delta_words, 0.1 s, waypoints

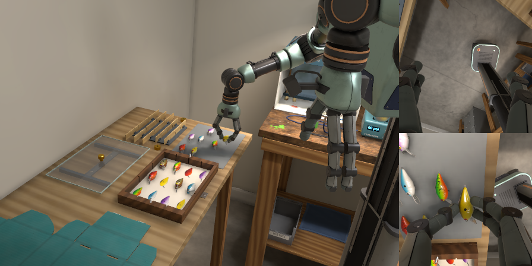R 150 702 1326, 0 100 0, 93 0 -37, 16, tips 0 -17 145, 12 15 146, -12 17 147. L 215 302 530, 0 100 0, -9 0 100, 126, tips 0 75 145, 12 -74 147, -12 -74 147. Base. Camera 763, 3 46 89, 100 -7 0

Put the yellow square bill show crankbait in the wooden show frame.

R left 93 up 7 near 103 tipaway 0 close 15t500513495i500492497m500489496 L left 1 down 1 near 1 B500500500
